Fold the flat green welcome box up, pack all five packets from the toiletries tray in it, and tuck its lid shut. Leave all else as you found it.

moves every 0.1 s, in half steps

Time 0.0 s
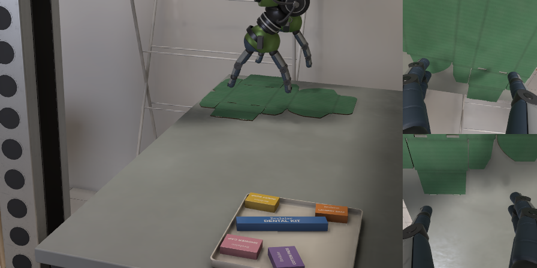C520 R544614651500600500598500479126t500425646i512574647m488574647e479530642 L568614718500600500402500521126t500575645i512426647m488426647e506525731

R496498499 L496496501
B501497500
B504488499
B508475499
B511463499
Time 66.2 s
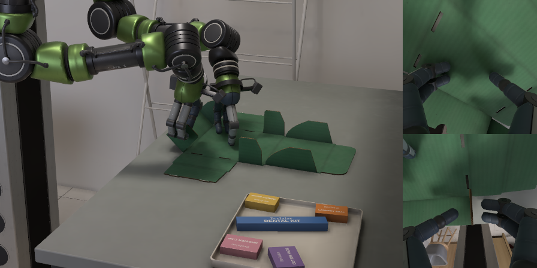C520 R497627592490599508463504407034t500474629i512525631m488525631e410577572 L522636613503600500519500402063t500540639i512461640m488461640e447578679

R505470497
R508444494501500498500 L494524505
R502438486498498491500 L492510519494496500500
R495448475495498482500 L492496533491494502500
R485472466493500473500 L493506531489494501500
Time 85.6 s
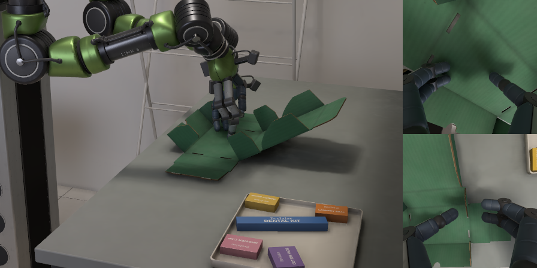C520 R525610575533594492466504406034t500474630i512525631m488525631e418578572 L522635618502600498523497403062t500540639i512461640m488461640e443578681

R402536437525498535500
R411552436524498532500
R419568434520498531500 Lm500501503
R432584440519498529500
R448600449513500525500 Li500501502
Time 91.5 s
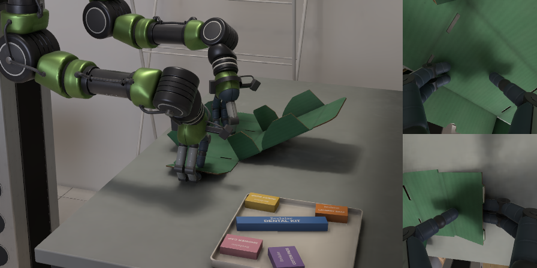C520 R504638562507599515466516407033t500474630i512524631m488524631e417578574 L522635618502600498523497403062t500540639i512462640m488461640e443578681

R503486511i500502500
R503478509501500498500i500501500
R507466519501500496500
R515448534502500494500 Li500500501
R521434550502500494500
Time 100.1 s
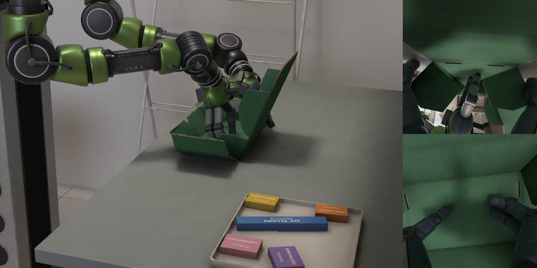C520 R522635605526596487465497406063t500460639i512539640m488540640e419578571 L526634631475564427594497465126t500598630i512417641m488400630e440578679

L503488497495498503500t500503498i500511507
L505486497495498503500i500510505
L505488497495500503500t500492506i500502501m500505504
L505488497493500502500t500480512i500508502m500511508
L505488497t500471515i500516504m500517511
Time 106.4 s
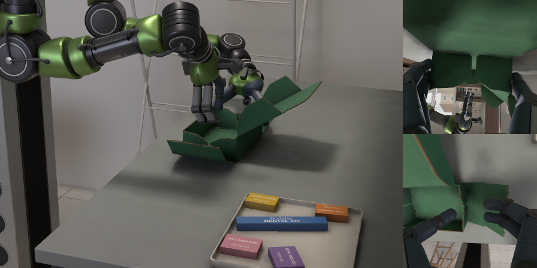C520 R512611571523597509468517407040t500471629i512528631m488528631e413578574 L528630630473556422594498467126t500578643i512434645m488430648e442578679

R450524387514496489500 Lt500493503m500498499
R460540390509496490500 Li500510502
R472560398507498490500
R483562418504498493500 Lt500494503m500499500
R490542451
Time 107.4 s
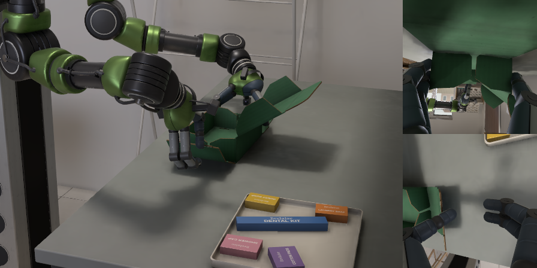C520 R504622546531593518472527408040t500471629i512528631m488528631e416578576 L528630630473556422594498467126t500577643i512435645m488432649e442578679

Lt500480506i500525503m500509503
Lt500485505i500521503m500502501
R496498501 Lt500488504i500518503m500499500
Lt500490504i500516503m500499500
Lt500491503i500514502m500498499
Lt500492503i500512502m500498499
Lt500493503i500511502m500498499
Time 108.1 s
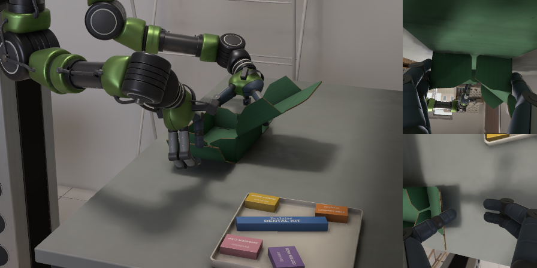C520 R504622546531593518472527408040t500471629i512528631m488528631e416578576 L528630630473556422594498467126t500577643i512434645m488430648e442578679

Li500512502m500499500
Lt500490504i500517503m500503501
Lt500488505i500521503m500506502
Lt500487505i500522503m500506502
Li500521503
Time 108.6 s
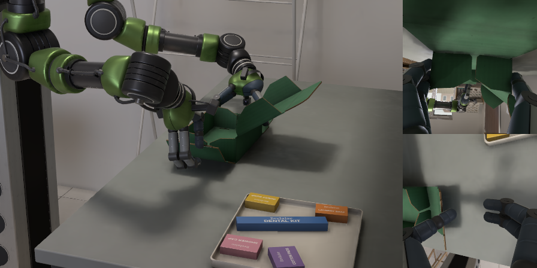C520 R504622546531593518472527408040t500471629i512528631m488528631e416578576 L528630630473556422594498467126t500578643i512435645m488432649e442578679

Li500519502
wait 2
R509534517513498491500 Li500519503m500505502
R523564536526496483500
R536560561534494479500
R543528580532492478500
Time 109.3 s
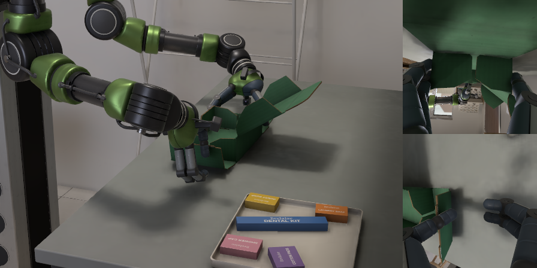C520 R509630553539586532478543412039t500472629i512528631m488528631e418578575 L528630630473556422594498467126t500578643i512435645m488432649e442578679

R545496588530490478500
R541478587530488478500t500498501
R539472580528488475500
R536474575524488474500
R533484570514492475500t500498502
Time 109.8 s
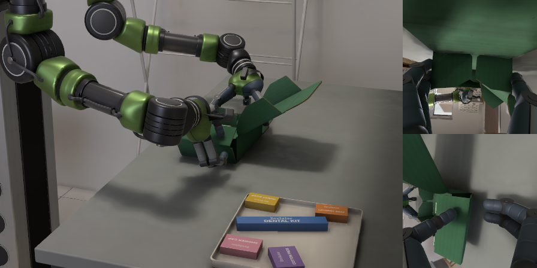C520 R518626572549569553495563422040t500471629i512528631m488528631e419578573 L528630630474556421594498467126t500578643i512435645m488432649e442578679

R529492565501498475500
R521500554485506481500
R513506541470512487500
R506510529461518490500
R504514520459520492500t500501500
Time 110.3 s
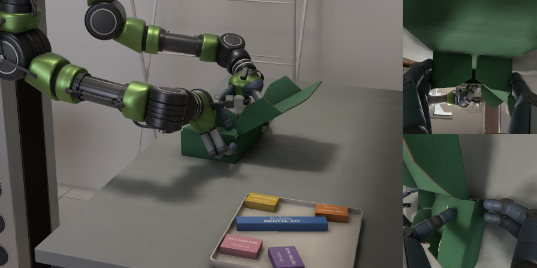C520 R522626581559570541497552415042t500469630i512528631m488528631e411577576 L528630630474556421594498467126t500578643i512435645m488432649e442578679

R502516515460522494500
R499518510460524494500
R497522510460526494500
R496524507464526495500t500501499
R496516505474518496500t500502499
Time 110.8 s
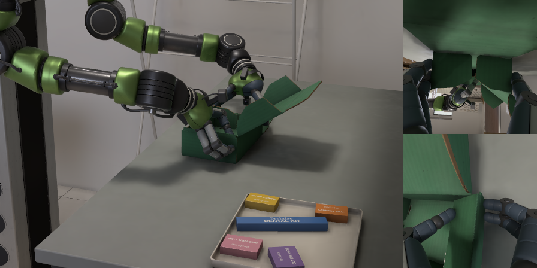C520 R523631583566575504480522404041t500470630i512528631m488528631e399575575 L528630630473556421594498467126t500578643i512435645m488432649e442578679

hold
hold
hold
hold
R497502495499500498500t500500501i500495500m500495500
R496504493500498494500
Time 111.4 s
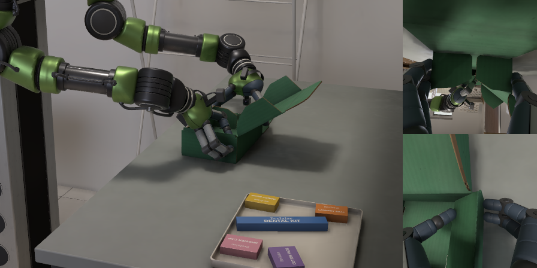C520 R523631583567574499478519404039t500471629i512527631m488528631e397575574 L528630630473556421594498467126t500578643i512435645m488432649e442578679

R495506490498498491500i500495500m500495500
R497506489499498489500i500495500m500495500
R497506489497498491500t500501499i500495500m500495500
R497506489498498491500i500495500m500495500
R497504489499498489500i500495500m500495500
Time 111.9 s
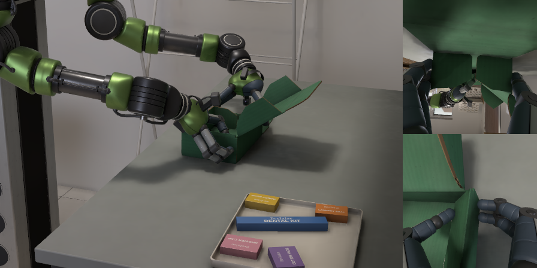C520 R522633581573568499482519403033t500469630i512519631m488519631e396575575 L528630630473556421594498467126t500578643i512435645m488432649e442578679

R497506489499498489500t500501500i500495500m500495500
R497506489497498489500i500495500m500495500
R497504491497500491500i500495500m500495500
R496502493498500493500i500495500m500495500
Rt500501499i500495500m500495500
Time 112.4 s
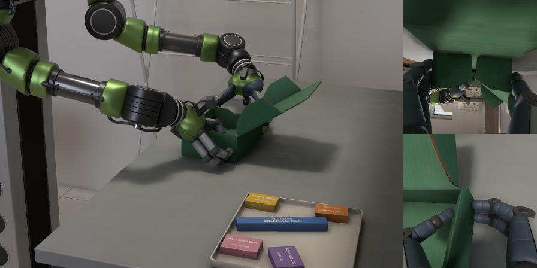C520 R522633579578563499484518403026t500468630i512512631m488512631e395574576 L528630630473556421594498467126t500578643i512435645m488432649e442578679

Ri500495500m500495500
Rt500498500i500495500m500495500
Ri500495500m500494500
Rt500507497i500496497m500496497
Rt500516493i500493494m500492494
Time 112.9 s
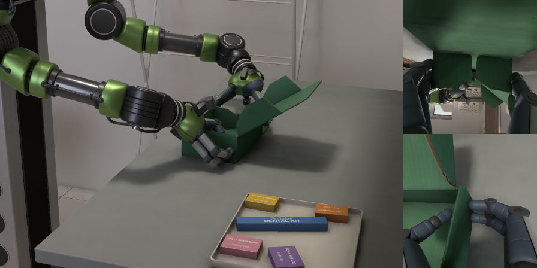C520 R522634578578563499484518403025t500466630i512508631m488508632e395574576 L528630630473556422594498467126t500578643i512435645m488432649e442578679

Rt500521490i500489492m500489491
Rt500517492
Rt500516492i500487493m500487492
Rm500487493
Rt500515493
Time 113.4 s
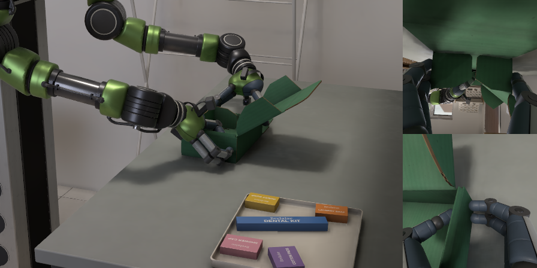C520 R522634578578563498483518403019t500472628i512507630m488507630e395574576 L528630630473556422594498467126t500578643i512435645m488432649e442578679

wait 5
R499500502
R499502502501498498500
R499504502501498496500
R498506501
R498508501501500496500
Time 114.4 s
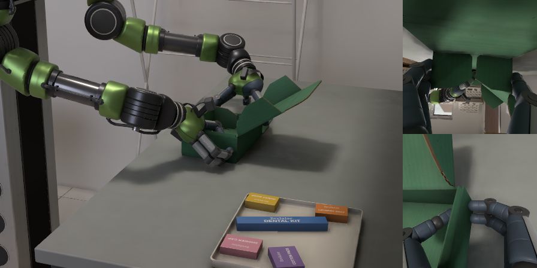C520 R522634578579562498484517403018t500471628i512507630m488507630e395574576 L528630630474556422594498467126t500578643i512435645m488432649e442578679

R497510503
R497510503501500498500
hold
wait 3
R497510503501498498500
hold
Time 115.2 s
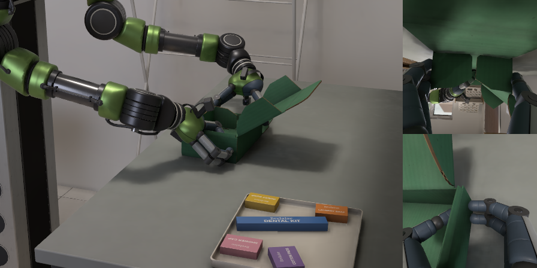C520 R522634578580561497484517403018t500472628i512506630m488507629e395574576 L528630630474556421594498467126t500578643i512435645m488432649e442578679

R497512503501498496500
R497512503499498496500
hold
R497512503499500496500
R497514503
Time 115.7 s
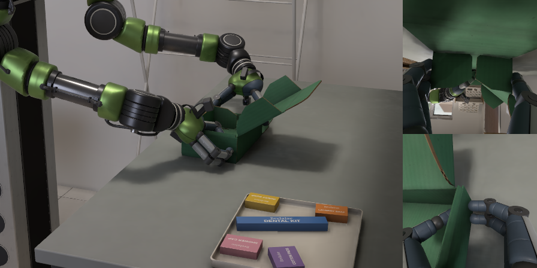C520 R522634578580560497484517403018t500472628i512506630m488507629e395574576 L528630630474556421594498467126t500578643i512435645m488432649e442578679

R497514503498498493500
R499514504498498493500
R497516503498498493500
hold
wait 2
R497516503498498491500
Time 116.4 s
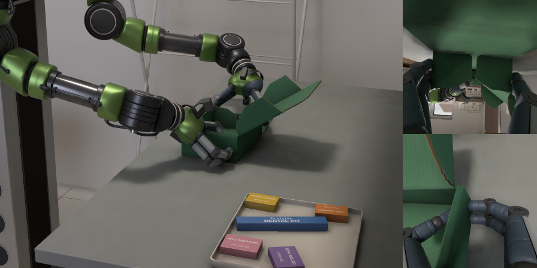C520 R522634578580559497484517403017t500472628i512506630m488506629e395574576 L527630630474556421594498467126t500578643i512435645m488432649e442578679

R497518503497498491500
R497518503497498489500
hold
R499520504495498488500
R499520504496498486500
R499522504
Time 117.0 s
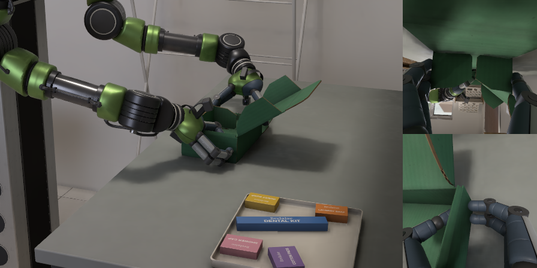C520 R522634578581559496484516403017t500472628i512506630m488506629e395574576 L527630630474556421594498467126t500578643i512435645m488432649e442578679

R497522503496498484500
R497524503
R497528503500500485500
hold
hold
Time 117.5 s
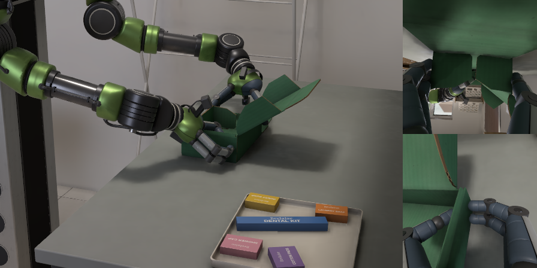C520 R523633578583555495486511402016t500473628i512506630m488506629e394574576 L527630630474556421594498467126t500578643i512435645m488432649e442578679

hold
R496528507508506500500t500511495i500491495m500492496
R495524509507512511500t500504499i500497499m500497499
R497516511507514517500t500499500i500501500m500501500
R500506513500514515500t500497500i500503500m500502500
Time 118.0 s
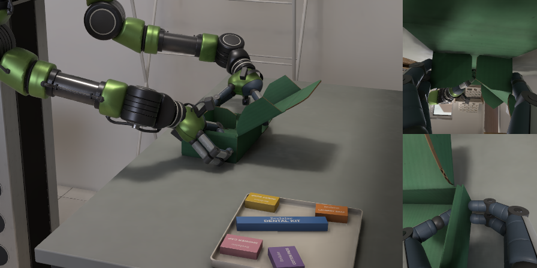C520 R522635579577564492479514403017t500472628i512507630m488507630e394574575 L527630630474556421594498467126t500578643i512435645m488432649e442578679

R503498509492514514500t500496500i500503500m500502499
R503498509490516518500t500496502i500503500m500502499
R504498507489516522500i500502500m500501499
R504500507489516522500t500498503
R504504507489518524500
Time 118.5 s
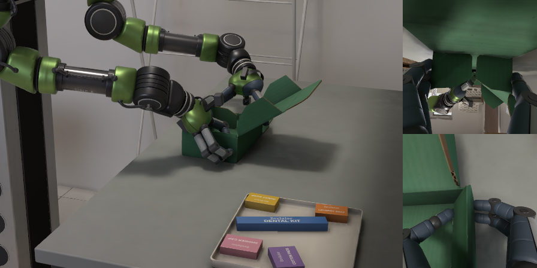C520 R522635580565573480467503406029t500467630i512513630m488513631e397575571 L528630630474556421594498467126t500578643i512435645m488432649e442578679

R505504506489518522500m500497498
R503504505493514517500i500498499m500496497
Rt500501500i500497499m500495497
Ri500496499m500494497
Rt500501499m500493496
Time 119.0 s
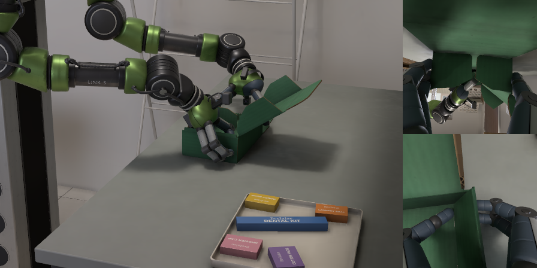C520 R523636580555579471459495409031t500467631i512514630m488514631e401576569 L528630630474556421594498467126t500578643i512435645m488432649e442578679

Ri500495499
R499500502500500500500i500498500m500497499
Rt500504499i500497499m500496499
R498502499499500498500t500508498i500495498m500494498
Rt500509498i500494497m500493497
R496502499499500496500t500508496i500491497m500491496
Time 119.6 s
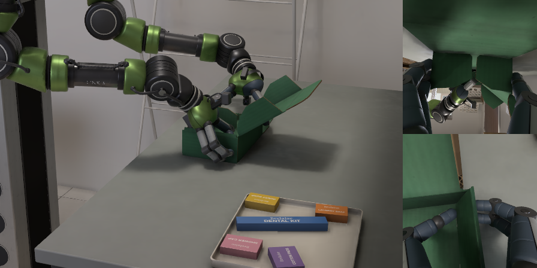C520 R523636580556578471459495409023t500473629i512513630m488513630e400576569 L528630630474556421594498467126t500578643i512435645m488432649e442578679

R498502499499500496500t500506497i500491497m500490496
R496502499i500491497
R498502499
hold
hold
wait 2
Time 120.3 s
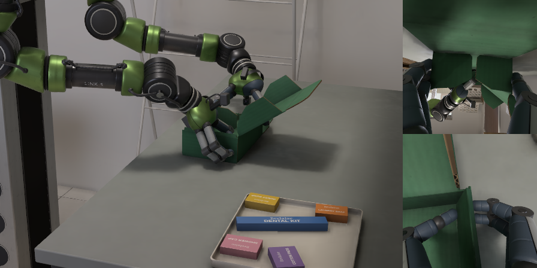C520 R523636579557577471459495409019t500474628i512510629m488510630e400576569 L528630630474556421594498467126t500578643i512435645m488432649e442578679

R499502504497500491500
R500504506493500483500t500503499
R500506506
R498506506497502491500
R499508504497502495500
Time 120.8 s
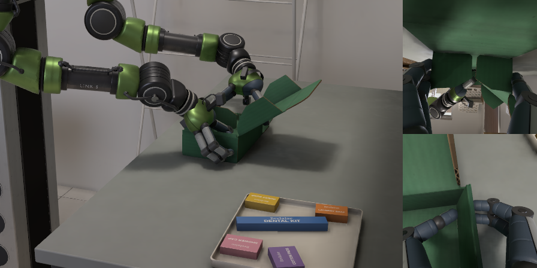C520 R523636579563571468459496409020t500474628i512511630m488511629e398575568 L528630630474556421595498467126t500578643i512435645m488432649e442578679

R499508504497500495500i500492496
R499508504497500495500
R499510504498500493500t500503500
hold
R499510504496500493500t500505498i500494497m500494498
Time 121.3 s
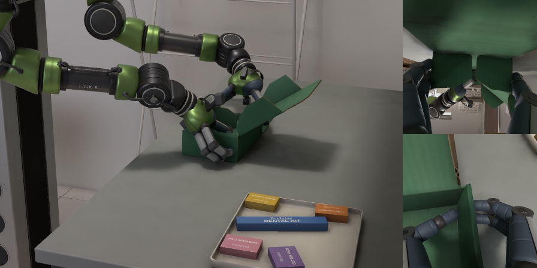C520 R523636580563570468459496409019t500474628i512511630m488511629e398575568 L528630630474556421595498467126t500578643i512435645m488432649e442578679

R499512504496500493500
R497512503497500491500
Rm500493498
R498512501t500503498
hold
hold
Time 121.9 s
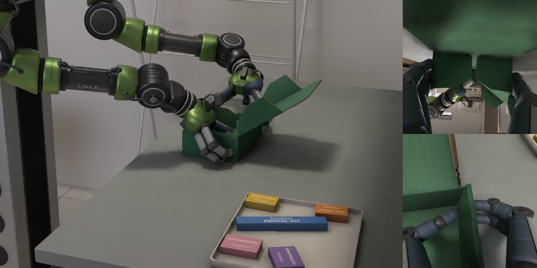C520 R523636580564569467458495409019t500475627i512511630m488512630e398575568 L528630630474556421595498467126t500578643i512435645m488432649e442578679

hold
R497514503
R497516503
hold
R498518501
R498520501
hold
R498522501
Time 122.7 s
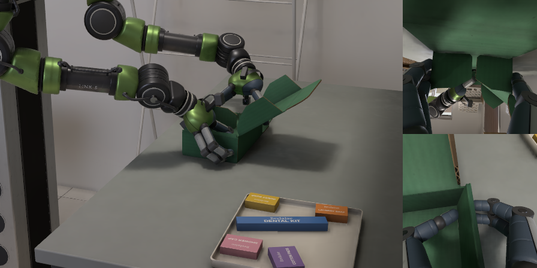C520 R523636579564569466457495410019t500475627i512511630m488511630e398575568 L528630630474556421595498467126t500578643i512435645m488432649e442578679

hold
R498524501
hold
hold
hold
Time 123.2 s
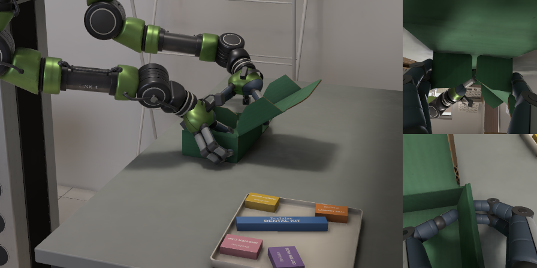C520 R523636579563570466457495410018t500475627i512511630m488511629e398575568 L528630630474556421595498467126t500578643i512435646m488432649e442578679

R499522504497496489500t500502500i500497499m500497499
R498522506495496488500t500500501i500500501m500499500
R498522506496496486500t500498500i500502500m500501500
R498520506496496486500m500501500
hold
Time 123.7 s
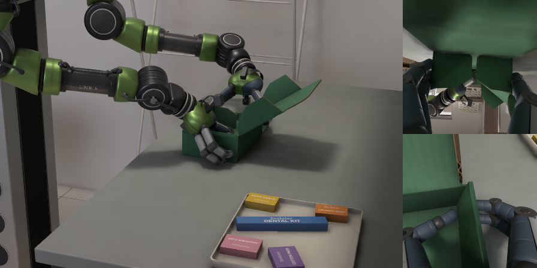C520 R523636580565568465456495410023t500474627i512514631m488514629e398575567 L528630630474556421595498467126t500578643i512435645m488432649e442578679

Rt500499500
hold
hold
R495516503501492490500
R495514503502488488500
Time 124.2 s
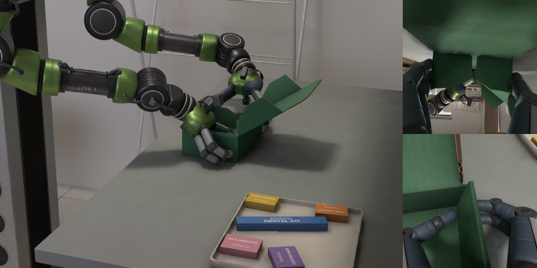C520 R523636580567566465457495410024t500473627i512514630m488514629e398575567 L527630630474556421595498467126t500578643i512435646m488432649e442578679

R495514503504488487500i500498499
R494514505505486485500m500498501
R494516507508488486500i500496498
R491516503508488486500m500495500
R489518501508490488500t500501500i500492497m500493498
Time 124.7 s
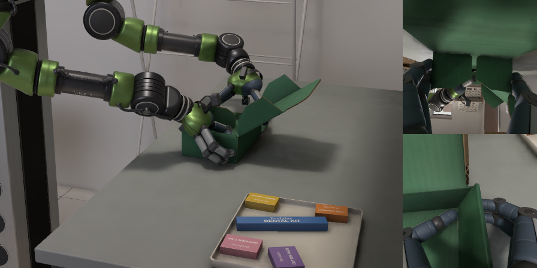C520 R525635581574561471464499407030t500473627i512520632m488519633e396575568 L527630630474556421595498468126t500578643i512435646m488432649e442578679

R488518498508492488500t500503500i500490496m500491497
Rt500505500i500488495m500489496
Rt500506500i500486494m500487495
Ri500484493m500485494
R483528495504496501500t500503500i500483493m500484493
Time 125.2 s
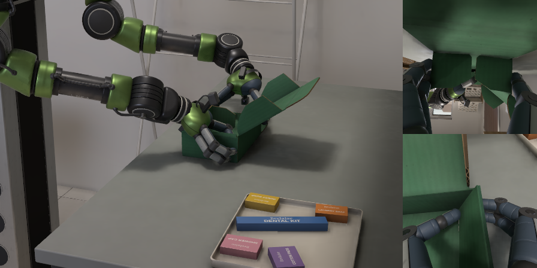C520 R525634581577558473465502406026t500478627i512521633m488521633e396575568 L527630630475556421595497468126t500578643i512434646m488432649e441578679

Rt500503499i500481492m500483492
Rt500503499i500480491m500481491
Rt500503499i500479490m500480490
Rt500503499i500478489m500479489 Lm500506501
Ri500477488m500478488
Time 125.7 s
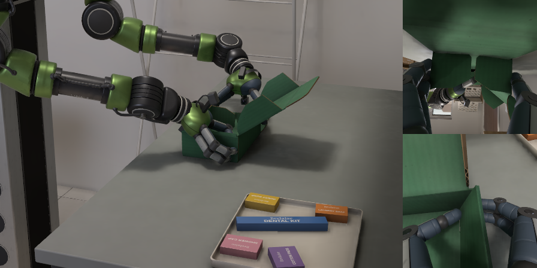C520 R525634581577557472465502406024t500479627i512520633m488520633e396575568 L527629630475556421595497468126t500577643i512434646m488431649e441578679

Ri500476487m500478487
Ri500476486m500477486
Rt500503498i500475485m500476485
Rm500476485
Ri500474484m500475484
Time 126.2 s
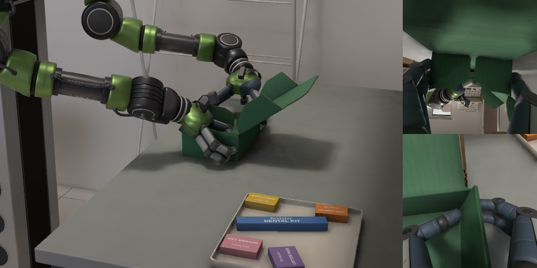C520 R525634581577557472465502406021t500480627i512518632m488519632e396575568 L527630630475556421595498469126t500577644i512433645m488431648e440578679

Ri500474483m500475483
R482530497505494506500i500474482m500474482
R482528497507494512500i500473482
R484526497506494521500i500473481m500473481
R484522499509496526500i500473480m500473480
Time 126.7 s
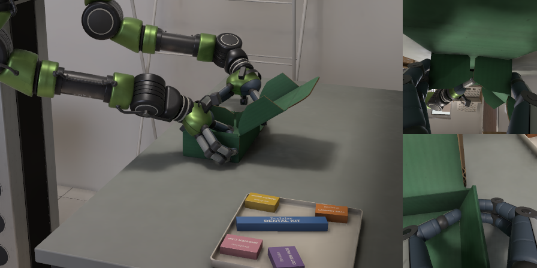C520 R525635580574561471464500407019t500479627i512516632m488516632e396575568 L527630630475556421595499469126t500576644i512432645m488431648e440578679

R485516500511494526500i500474480
R486510504511494526500t500504499i500475480m500475479
R488508507511492526500i500476480
R488506511512492524500i500478481m500479480
R493502510508492521500t500506499i500480483
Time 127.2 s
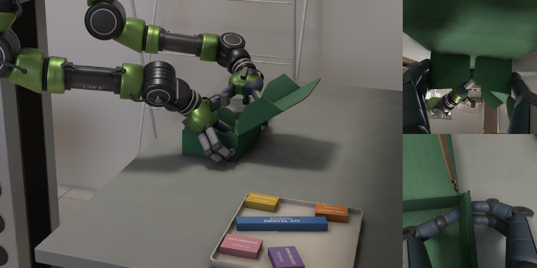C520 R524636580560575474464497407015t500477627i512509627m488509628e399576570 L528630631473556422594499467126t500576644i512432645m488430647e442578679

R497500510506496514500t500507498m500483482
Rt500508498i500482486m500484484 Lt500485505i500519503m500505502
Rt500509498i500483487m500485485
Ri500484488m500486486
Rt500510497i500484489m500486487
Ri500485490m500487488
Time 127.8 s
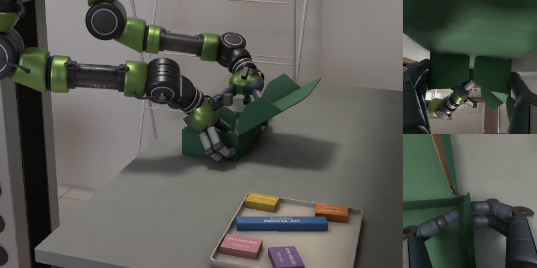C520 R524636580557578477465498406014t500478628i512509627m488509627e401576570 L528630631473556422594499467126t500575644i512431644m488429647e442578679

Rt500510496
Rt500511496i500486491m500488489
Ri500486492
Ri500487492m500489490
Rt500511495i500487493m500489491
Rt500511495m500490491
Rt500511495i500487494m500490492
Ri500488494
Rt500511494i500488495m500490493
Ri500488495m500491493
Ri500489496m500491494
Rt500511494m500491494
Ri500489496m500491495
Ri500490496m500492495 Lt500487504m500508503
Rt500510493
Ri500490496m500492495
Rt500510493i500490497m500492496
Rm500492496
Ri500491497m500493497
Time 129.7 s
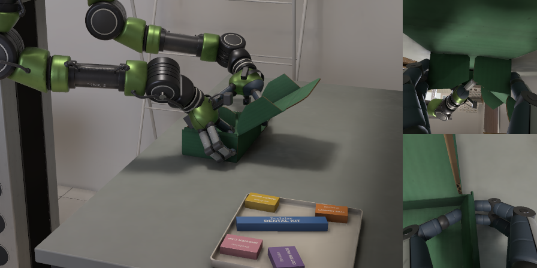C520 R524636580557578476465497407014t500481626i512512629m488512629e401576570 L528630631473556422594499467126t500575644i512431644m488429647e442578679

Rt500509494
Ri500491497
Rm500493497
hold
Ri500491497
Rt500508495m500494497
Rt500507495i500492497
Ri500492498m500494498
hold
Rt500507496m500494498
hold
Rt500506497m500494498
Ri500492498
Rt500505497m500495498
hold
hold
Ri500493497
Rt500504498
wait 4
Rt500503499
R498504501t500503500i500494498 Li500521503
R496504499t500508497i500491496m500492496
R495504496t500513493i500488494m500488494
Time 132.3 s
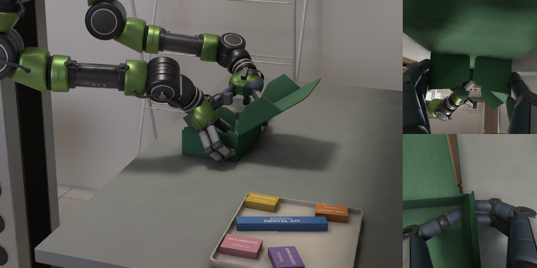C520 R524636580557579476465498406015t500481627i512513630m488513630e401576570 L528630630473556422594499467126t500575644i512432644m488429647e442578679

R494504492
R494504492t500513493
R492502491i500488495m500489495
R494502492i500489495
hold
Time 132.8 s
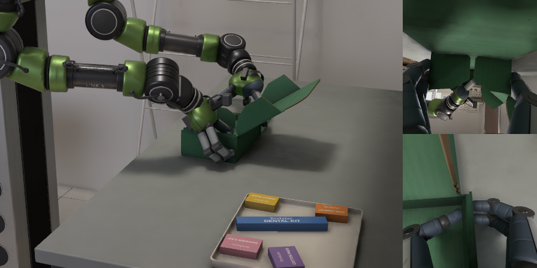C520 R523636579557579476465497406011t500482627i512511629m488510629e400576571 L527630630473556422594499467126t500575644i512432644m488430648e442578679

hold
Lm500506502
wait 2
R497502497506494493500
R497502497510488488500
R497502497513486483500
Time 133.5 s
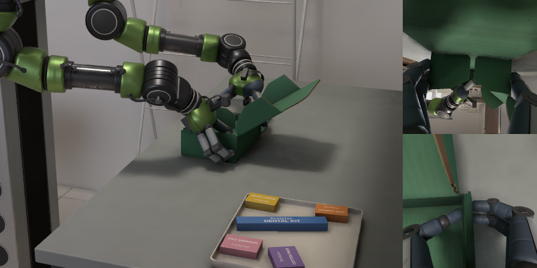C520 R523636579559578479467499406011t500482627i512510629m488510629e399576571 L528630630472556422594499466126t500575644i512432644m488430648e442578679

R498502499514486481500t500514491i500491496m500492496
R498502499514486481500
R498502499514484481500
R498502499514484481500
R498502499512486481500t500515490m500492499
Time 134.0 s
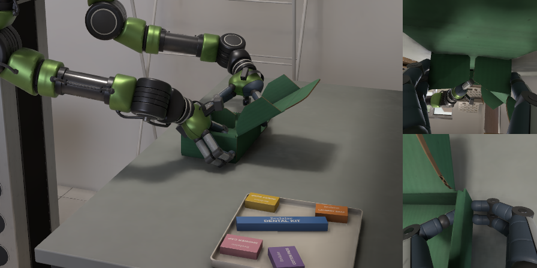C520 R523636579571570494479514403012t500481628i512510629m488510627e398575575 L527630630473556422594499467126t500575644i512432644m488430648e442578679

R498502499509490484500
R498504499503494489500
R498506501501496490500t500516488
R498508501498498491500
R498510501498498491500
